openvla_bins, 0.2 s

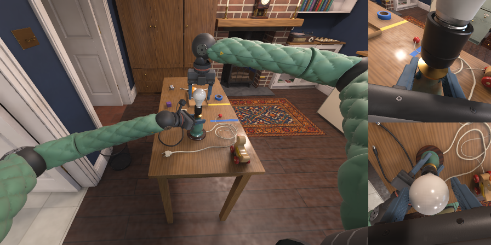R 70 -118 664, -1 76 65, 100 4 -3, 72. L 85 -20 759, 81 -5 59, 51 56 -65, 40. Camera 579, 0 -76 -65

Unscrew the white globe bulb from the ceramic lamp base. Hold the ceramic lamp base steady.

128 128 128 128 180 173 126 128 128 128 128 128 128 70
